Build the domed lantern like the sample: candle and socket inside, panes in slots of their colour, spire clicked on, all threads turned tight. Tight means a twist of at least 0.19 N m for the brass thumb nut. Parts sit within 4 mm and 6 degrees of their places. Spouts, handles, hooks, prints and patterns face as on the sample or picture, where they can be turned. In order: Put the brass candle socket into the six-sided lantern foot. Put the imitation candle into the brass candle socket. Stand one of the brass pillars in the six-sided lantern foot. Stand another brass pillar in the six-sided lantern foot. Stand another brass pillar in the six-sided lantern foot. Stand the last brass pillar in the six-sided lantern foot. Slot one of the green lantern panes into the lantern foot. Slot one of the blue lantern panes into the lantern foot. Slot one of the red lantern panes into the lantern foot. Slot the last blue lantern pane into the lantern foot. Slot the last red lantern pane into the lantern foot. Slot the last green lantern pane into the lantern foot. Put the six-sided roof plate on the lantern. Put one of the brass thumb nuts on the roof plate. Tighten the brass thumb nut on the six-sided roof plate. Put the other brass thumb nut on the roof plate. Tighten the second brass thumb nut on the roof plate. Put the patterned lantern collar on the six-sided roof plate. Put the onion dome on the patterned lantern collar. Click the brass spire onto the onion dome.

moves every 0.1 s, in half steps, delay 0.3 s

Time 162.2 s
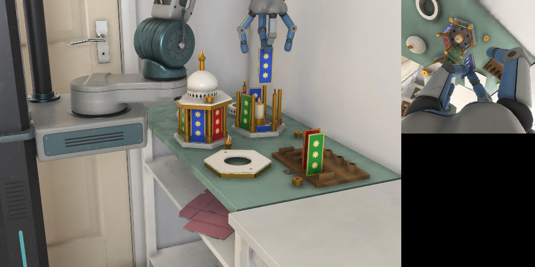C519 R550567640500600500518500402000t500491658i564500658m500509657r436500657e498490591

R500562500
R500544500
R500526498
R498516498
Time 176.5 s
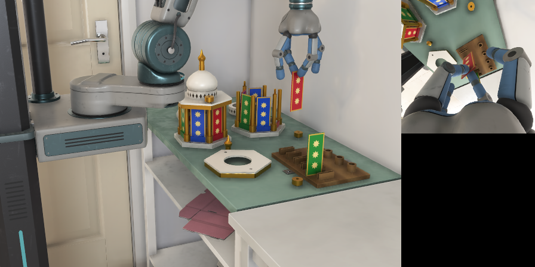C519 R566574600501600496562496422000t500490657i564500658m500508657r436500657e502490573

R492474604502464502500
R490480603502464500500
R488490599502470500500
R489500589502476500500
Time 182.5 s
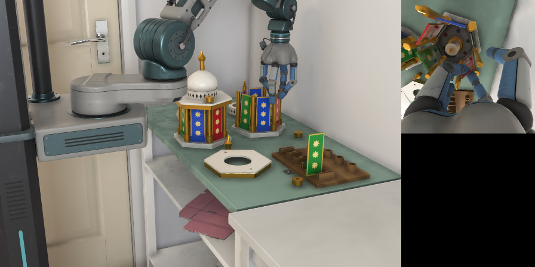C519 R561604649500600500593500463002t500488658i564500658m500510657r436500657e515506605

Rt500501500
Rm500501501
hold
hold
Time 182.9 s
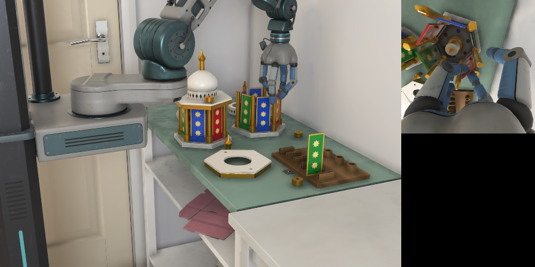C519 R561604649500600500593500463004t500487658i564500658m500511657r436500657e515506605

Rt500499500m500501500
Rm500501500
hold
Rt500499500m500501500
Rt500499500m500501500
Rt500499500m500501500
hold
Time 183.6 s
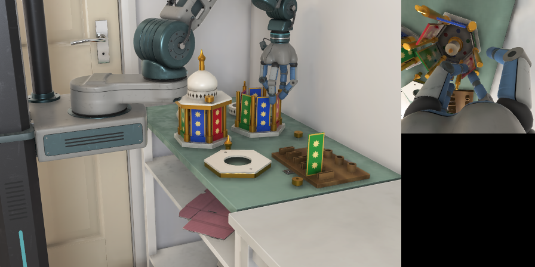C519 R561604649500600500593500463006t500487658i564500658m500512658r436500657e515506605

hold
hold
hold
hold
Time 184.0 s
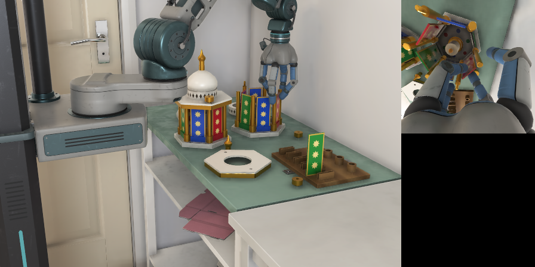C519 R561604649500600500593500463008t500486658i564500658m500513658r436500657e515506605

hold
hold
hold
R502500500
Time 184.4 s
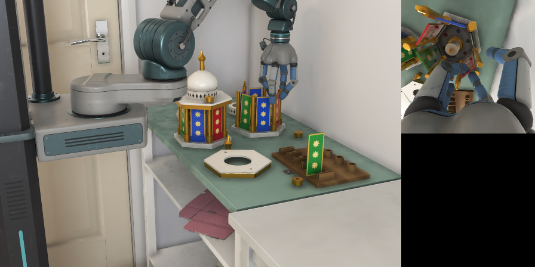C519 R561604649500600500593500463008t500486658i564500658m500513658r436500657e515506605

hold
R504500498
R506500496
R506500496
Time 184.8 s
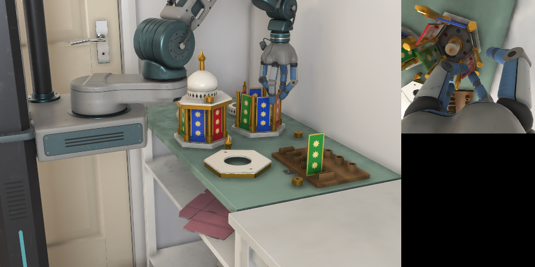C519 R561604649500600500593500463008t500486658i564500658m500513658r436500657e515506605

R504500498
R504500498
hold
hold
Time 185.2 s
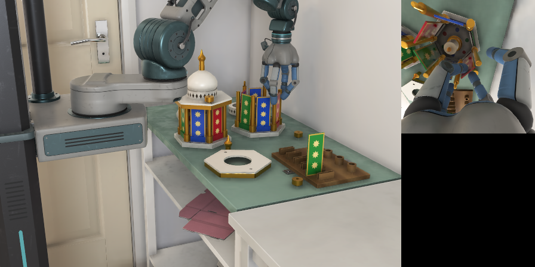C519 R562604649500600500593500464008t500486658i564500658m500513658r436500657e515506605

hold
R500498500
R500496500
R500494500
R500494500
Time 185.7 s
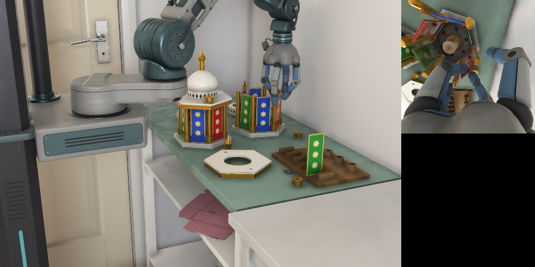C519 R563604649500600500593500463008t500486658i564500658m500513658r436500657e516506605

R500494500
R500492500
R500482500
R500466500
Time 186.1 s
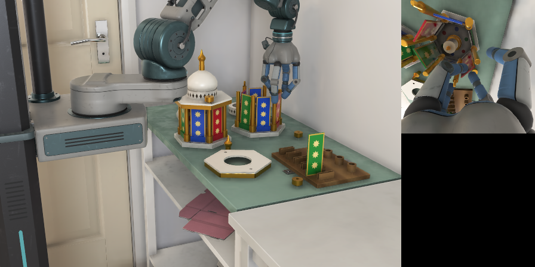C519 R563603649500600500593500463008t500486658i564500658m500513658r436500657e515506605

R500444498
R500428496
R501426482500506500500
R503434462500512500500
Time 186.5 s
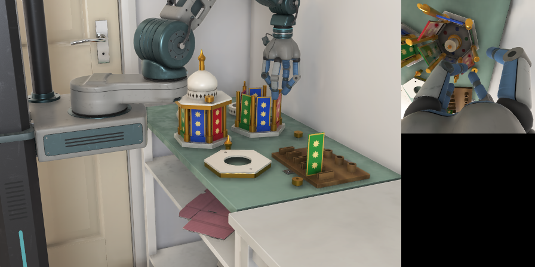C519 R563599649500600500593500463008t500486658i564500658m500513658r436500657e514504604

R508452432500522502500
R509472408500530502500
R510490397500534500500
R509500392498536500500
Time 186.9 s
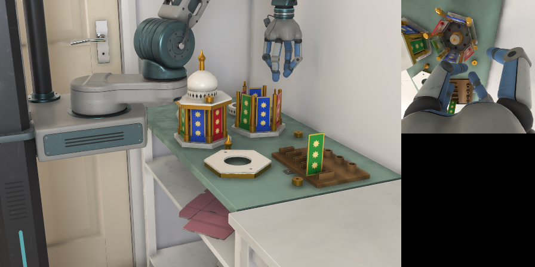C519 R563584645500600500591500460008t500486658i564500658m500513658r436500657e511499599

R509508392498538500500
R511516395500538500500
R511524395500536502500e499496442
R510528397500536502500
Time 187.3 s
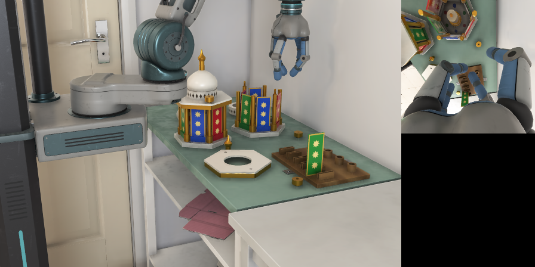C519 R565581624500600500579500439008t500486658i564500658m500513658r436500657e507494586

R510524397500536500500
R511518395498536500500
R511512393498536500500
R511510393500538500500
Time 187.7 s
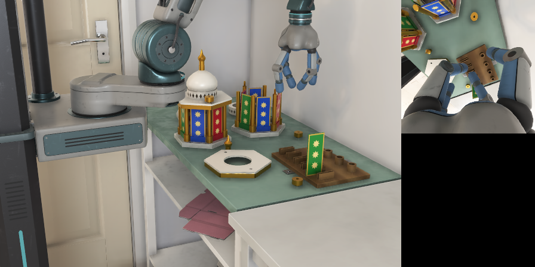C519 R567586602500600500560501420008t500486658i564500658m500513658r436500657e507493574

R511508395500536500500
R508510398500534500500
R509516414498524500500
R507520434498516500500
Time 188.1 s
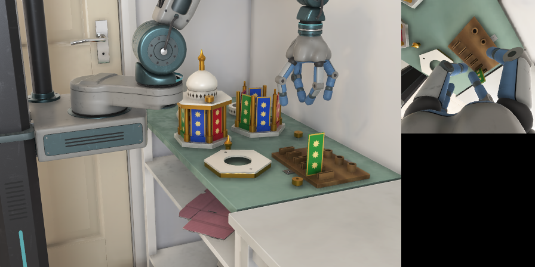C519 R570589579500600500536500407008t500486658i564500658m500513658r436500657e506492564

R505522460
R502522478
R501516490
R500512498
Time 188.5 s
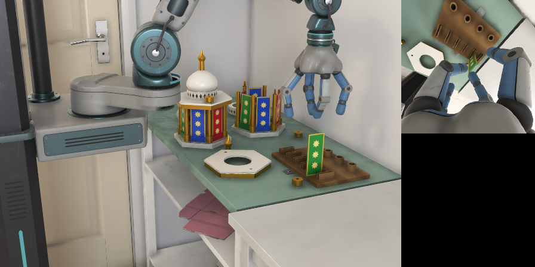C519 R571592560500600500517500401008t500486658i564500658m500513658r436500657e508493556

R498508500
hold
R500502500
hold
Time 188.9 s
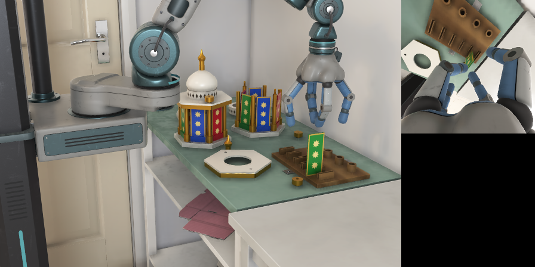C519 R572596557500600500516500401008t500486658i564500658m500513658r436500657e509494555

hold
hold
hold
R500508498500492500500
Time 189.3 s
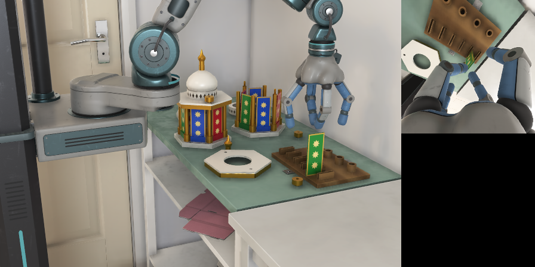C519 R572596557500600500516500401008t500486658i564500658m500513658r436500657e510494555

R500516496500484500500
R500524494500482500500
R500526496500484500500
R500524496500490500500
R500518498e505508490
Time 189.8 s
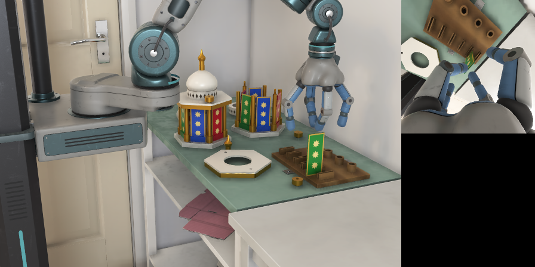C519 R572598557500600500522500402008t500486658i564500658m500513658r436500657e510495555

R498514500
R498508500
hold
hold
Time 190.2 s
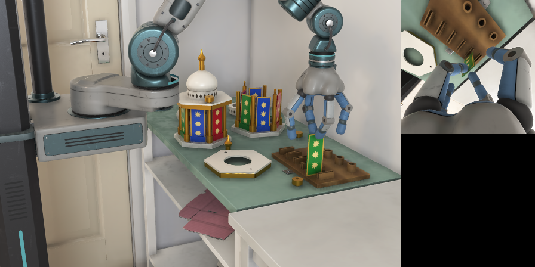C519 R572603556500600499530500404008t500486658i564500658m500513658r436500657e513497554

hold
Rt500504500m500495499
hold
hold
Rm500497499
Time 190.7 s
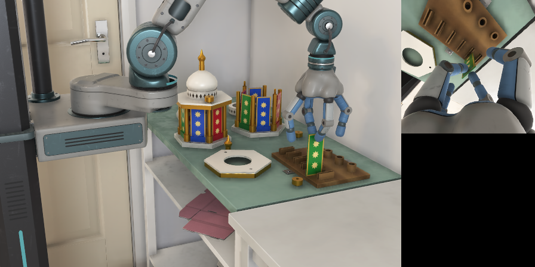C519 R571604556500600500529500404008t500486658i564500658m500513658r436500657e513497553

Rt500502499m500495498
Rt500503498m500493497
Rt500504497m500493496
Rt500504497m500493496
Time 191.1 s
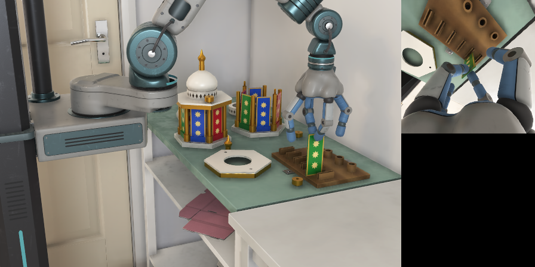C519 R572604556500600500529500404001t500489658i564500658m500510657r436500657e513497553

Rt500505497
hold
hold
R500490500
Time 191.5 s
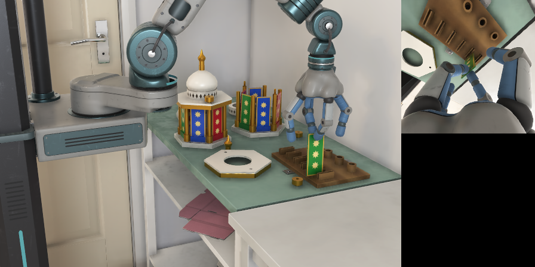C519 R572604556500600500529500404000t500490657i564500658m500508656r436500657e513497553

R500476500
R500456500
R500438504500498500500
R497424518500492500500
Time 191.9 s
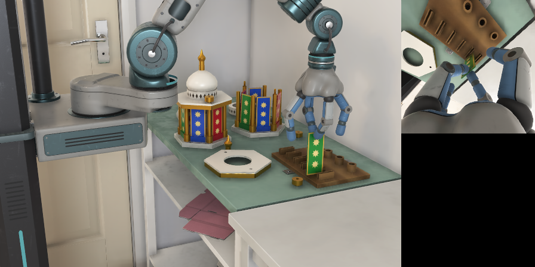C519 R572603556500600500529500404000t500490657i564500658m500508656r436500657e512497553

R493420532500482500500
R492432548500474502500
R489452557500468502500
R489466565500464500500
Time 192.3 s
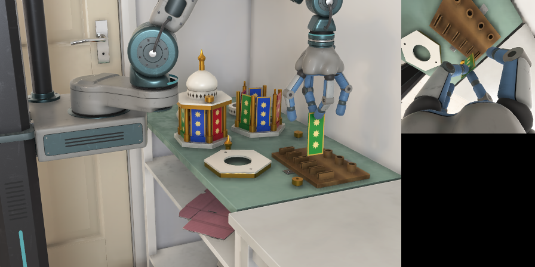C519 R571589558500600500533500406000t500490657i564500658m500508656r436500657e507493554

R487474567500462500500
R486480569500462502500
R488486571500462502500
R488488571500462500500
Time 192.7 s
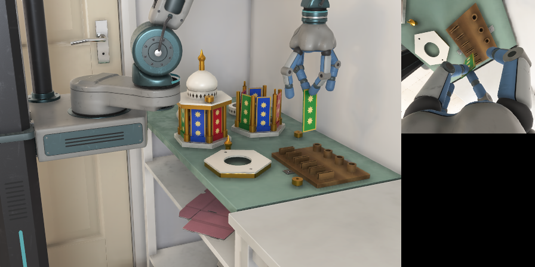C519 R569579571501600500555499417000t500490657i564500658m500508656r436500657e502490558

R486490571502464500500
R486490569502464500500
R486490569500464500500
R488488571500462500500
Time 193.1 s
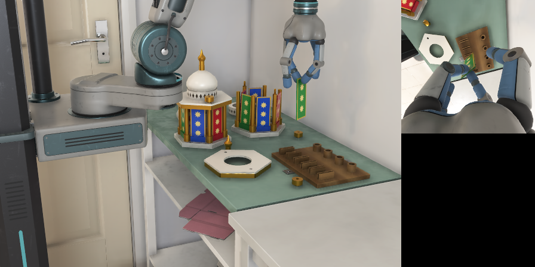C519 R566576586500600499576499435000t500490657i564500658m500508656r436500657e500489564

R488486571500462500500
R488486571500464500500
R488484569502464500500
R488484569502464500500
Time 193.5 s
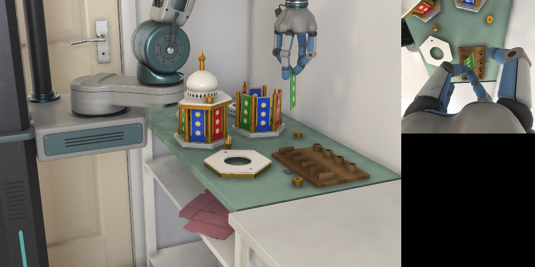C519 R563573601500600500591499459000t500490657i564500658m500508656r436500657e500489570

R490484569500462500500e510510531
R490482569500462500500
R490482569500464500500
R490480569500464500500
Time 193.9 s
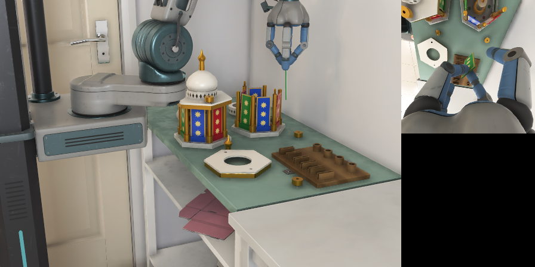C519 R561570616500600500599500484000t500490657i564500658m500508656r436500657e501490577

R490482571500462500500
R492484570500462500500
R494486570500464500500
R496490572500464500500
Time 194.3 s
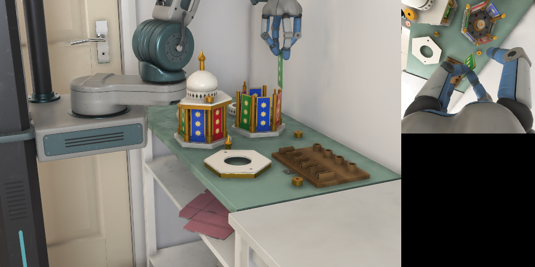C519 R559566631501600500599500512000t500490657i564500658m500508656r436500657e502492585

R496494572500464500500
R500504572500464500500
R502514572502464500500
R505532567502470500500
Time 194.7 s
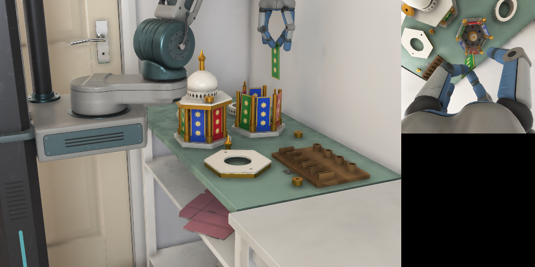C519 R557563646500600500592500539000t500490657i564500658m500508656r436500657e505495595

R506548555500478500500
R505568535
R503582514
R502582500502500498500
